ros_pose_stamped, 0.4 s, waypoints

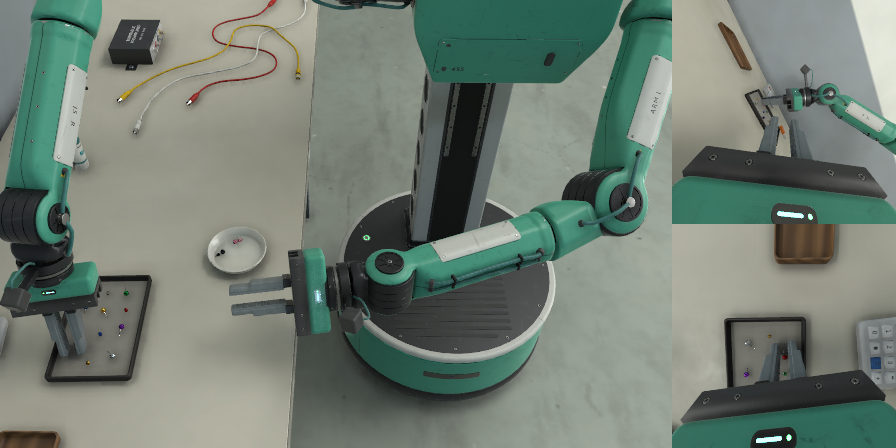R 595 -658 23, 33 6 -94, 19 -98 1, 13. L 564 -413 97, 16 -99 0, -58 -9 81, 18. Camera 1078 -269 830, -67 -1 -75, -2 100 0
right_pose: {position: {x: 0.5946, y: -0.6577, z: 0.0227}, orientation: {x: -0.980, y: -0.097, z: -0.171, w: 0.012}}
right_gripper: {position: 0.0125}
left_pose: {position: {x: 0.5640, y: -0.4130, z: 0.0970}, orientation: {x: 0.687, y: -0.161, z: 0.271, w: 0.654}}
left_gripper: {position: 0.0175}

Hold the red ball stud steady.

right_pose: {position: {x: 0.5980, y: -0.6571, z: 0.0209}, orientation: {x: -0.988, y: -0.101, z: -0.121, w: 0.010}}
left_pose: {position: {x: 0.5643, y: -0.4128, z: 0.0965}, orientation: {x: 0.687, y: -0.161, z: 0.271, w: 0.654}}
